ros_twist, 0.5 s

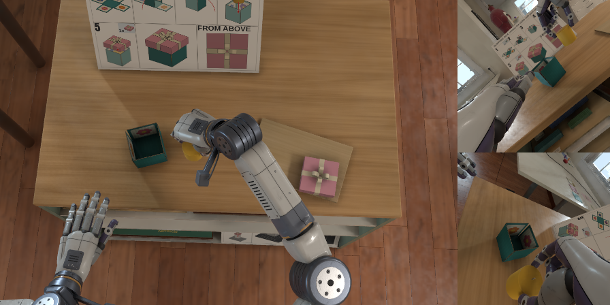R 689 -62 849, 0 1 -100, 49 87 1, 27, tips 15 18 124, 15 76 126, 6 45 63, -10 43 56, -22 42 51. L 478 145 796, 37 -5 -93, -92 14 -37, 29, tips 56 -104 74, 27 -143 97, 5 -153 101, -17 -145 97, -40 -121 87. Base. Camera 330 -146 2023, 28 0 -96, 2 -100 1

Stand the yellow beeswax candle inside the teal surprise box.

right_twist: {linear: {x: 0.037, y: 0.191, z: 0.024}, angular: {x: 0.00, y: 0.00, z: 0.00}}
right_gripper: {position: 0.012}
right_thumb: {thumb_x: 0.000, thumb_y: 0.000, thumb_z: 0.000}
right_index: {index_x: 0.000, index_y: 0.000, index_z: 0.000}
right_middle: {middle_x: 0.000, middle_y: 0.000, middle_z: 0.000}
right_ring: {ring_x: 0.000, ring_y: 0.000, ring_z: 0.000}
right_little: {little_x: 0.000, little_y: 0.000, little_z: 0.000}
left_twist: {linear: {x: 0.000, y: 0.000, z: 0.000}, angular: {x: 0.00, y: 0.00, z: 0.00}}
left_gripper: {position: 0.029}
left_thumb: {thumb_x: 0.000, thumb_y: 0.000, thumb_z: 0.000}
left_index: {index_x: 0.000, index_y: 0.000, index_z: 0.000}
left_middle: {middle_x: 0.000, middle_y: 0.000, middle_z: 0.000}
left_ring: {ring_x: 0.000, ring_y: 0.000, ring_z: 0.000}
left_little: {little_x: 0.000, little_y: 0.000, little_z: 0.000}
cmd_vel: {linear: {x: 0.000, y: 0.000}, angular: {z: 0.000}}
